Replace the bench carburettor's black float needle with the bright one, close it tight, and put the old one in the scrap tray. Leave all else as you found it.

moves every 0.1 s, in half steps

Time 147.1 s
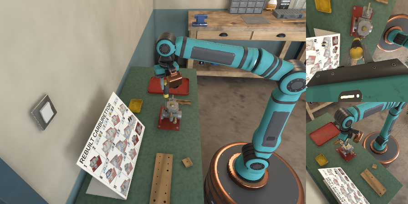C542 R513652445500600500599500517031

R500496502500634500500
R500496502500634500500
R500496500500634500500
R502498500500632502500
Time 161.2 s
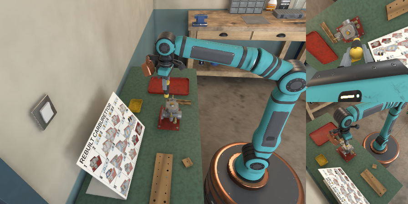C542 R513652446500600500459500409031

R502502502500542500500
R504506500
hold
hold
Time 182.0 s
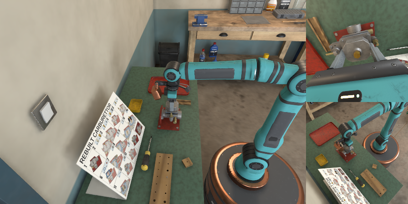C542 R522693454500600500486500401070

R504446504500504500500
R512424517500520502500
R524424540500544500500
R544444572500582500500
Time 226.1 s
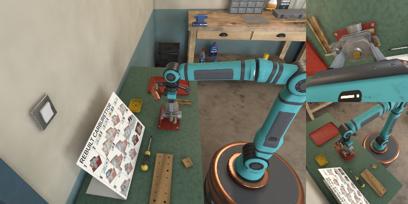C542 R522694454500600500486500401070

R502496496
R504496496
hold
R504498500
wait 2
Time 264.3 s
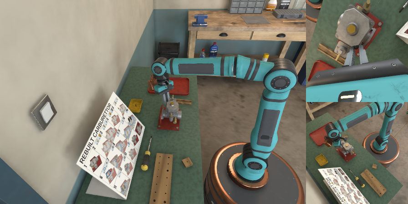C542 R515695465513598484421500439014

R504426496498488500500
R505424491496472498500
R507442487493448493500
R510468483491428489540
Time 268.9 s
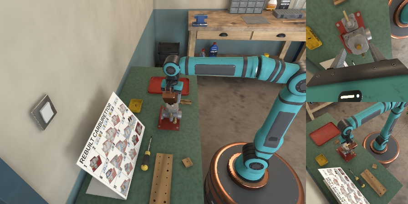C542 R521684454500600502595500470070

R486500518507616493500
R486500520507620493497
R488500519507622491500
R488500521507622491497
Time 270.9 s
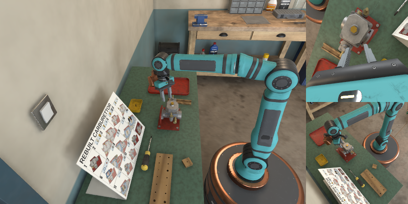C542 R515689465513598483421500439040

hold
R502496500500500500497
R502498500
R502498500500500500497
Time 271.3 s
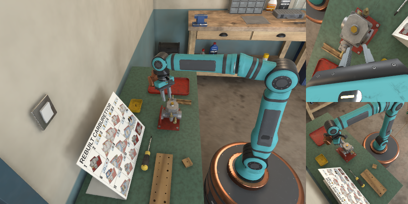C542 R515689465513598483420500439034

hold
R502498500500500500497
hold
R502498498500500500497
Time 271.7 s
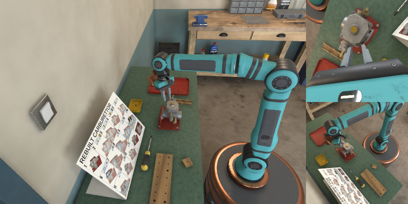C542 R515689465513598483420500439028

hold
R502498500500500500497
R502498500
R502498500500500500497
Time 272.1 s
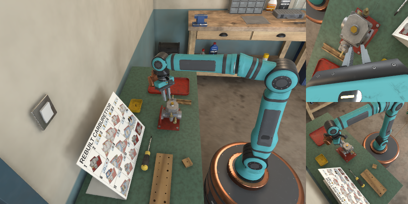C542 R515689465513598483420500439022

hold
R502498500500500500497
hold
hold
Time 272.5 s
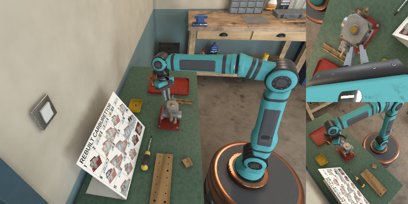C542 R515689465513598483420500439016

R502504500507500505500
R502510500513500511500
R502518498520500516500
R502520498520500516500
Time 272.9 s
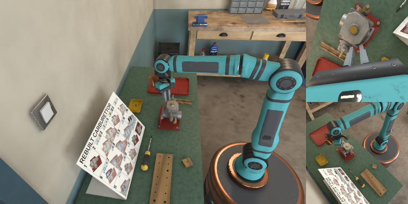C542 R515691465507599491420500439016

R500524500515500512500
R500522500
R502518500
R502510500
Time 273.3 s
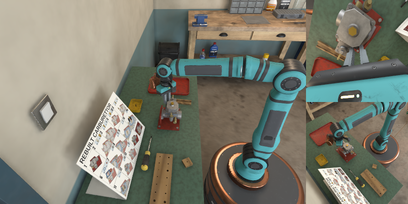C542 R515695465503600496420500439016

hold
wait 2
R502498500500500500497
R502498500500500500496
hold
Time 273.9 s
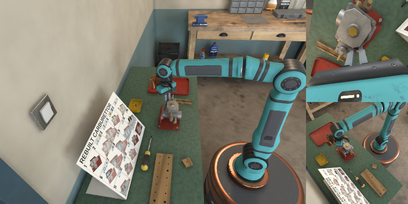C542 R515695465503600496420500439012

R502498498500500500497
hold
hold
hold
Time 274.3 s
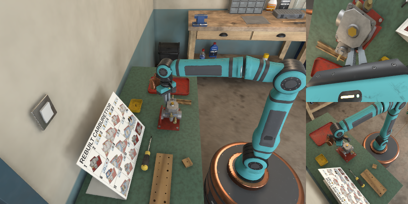C542 R515695465503600496420500439009

hold
hold
hold
hold
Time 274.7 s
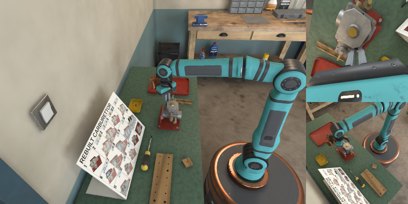C542 R515695464503600496420500439009

R502498500
hold
hold
hold
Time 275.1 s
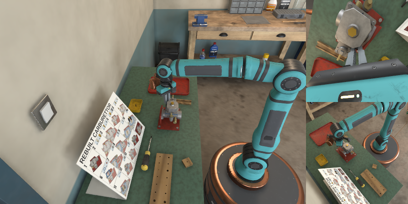C542 R515696465503600496420500439009

hold
hold
hold
hold
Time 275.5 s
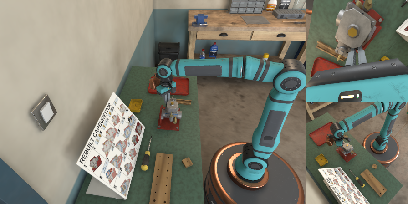C542 R515696465503600496420500439009

hold
hold
hold
hold
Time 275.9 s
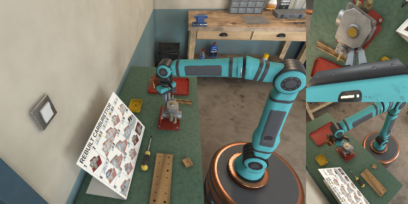C542 R515696465503600496420500439009

hold
hold
hold
hold
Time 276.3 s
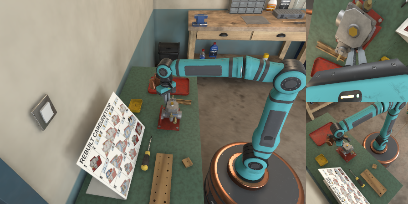C542 R515695464503600496420500439009

hold
hold
hold
hold
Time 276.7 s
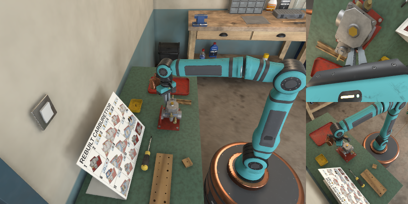C542 R515695464503600496420500439009

hold
hold
hold
hold
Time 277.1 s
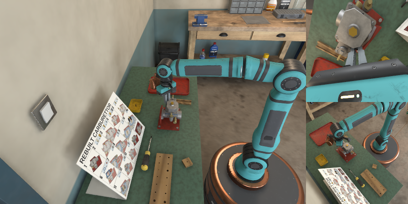C542 R515695465503600496420500439009

hold
hold
hold
hold
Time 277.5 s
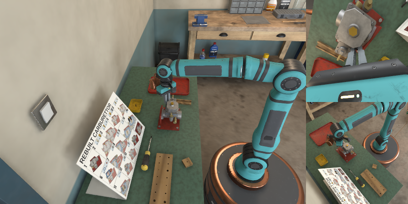C542 R515696465503600496420500439009

R502496500
hold
R502494500
R502494500
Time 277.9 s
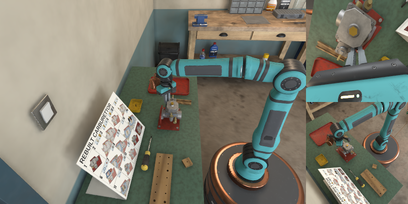C542 R515695465503600496420500439009

R502494500
R502494500
R502494500
hold
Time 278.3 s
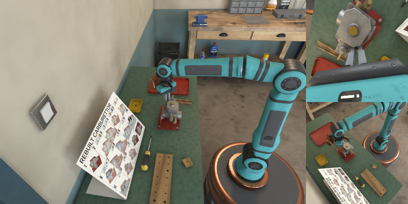C542 R515695465503600496420500439009

hold
hold
hold
R502498498500500500497
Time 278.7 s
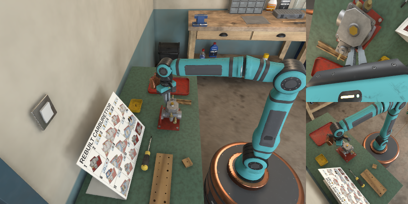C542 R515694465503600496420500439009

hold
R502498498
hold
R503498494500500500497
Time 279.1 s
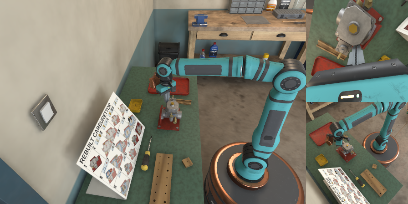C542 R515694465503600496420500439002

hold
hold
hold
hold
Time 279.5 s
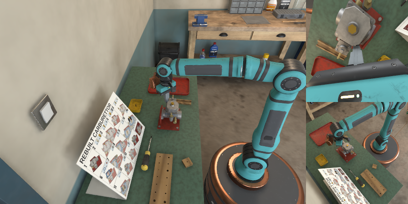C542 R515694465502600497420500439000

hold
hold
hold
hold
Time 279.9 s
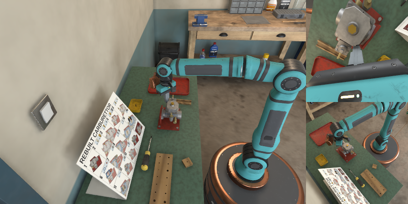C542 R515694465502600497420500439000

R506500495
hold
hold
hold
